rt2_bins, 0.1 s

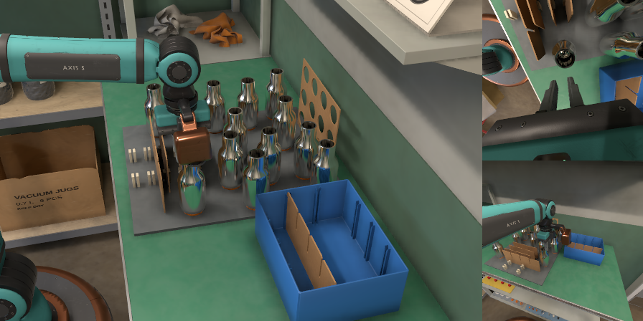R 526 -58 202, 1 -1 -100, 100 -1 1, 20. Base. Camera 389 -1082 937, 20 78 -59, 97 -25 0

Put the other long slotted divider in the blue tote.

0 121 138 126 128 128 128 209 128 128 128
